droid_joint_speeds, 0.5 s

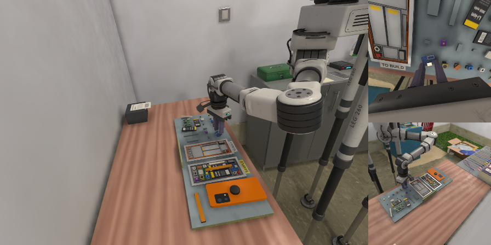R joints -58 89 100 138 98 84 -104, 556 -62 40, 0 0 -100, 40 -92 0, 24. Torso joints 687. Base. Camera 750 642 544, -5 -85 -53, -99 12 -11

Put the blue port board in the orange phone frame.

[0.00, -0.01, 0.02, 0.00, 0.02, -0.01, 0.00, 0.92, 0.000, 0.000, 0.000, 0.000]
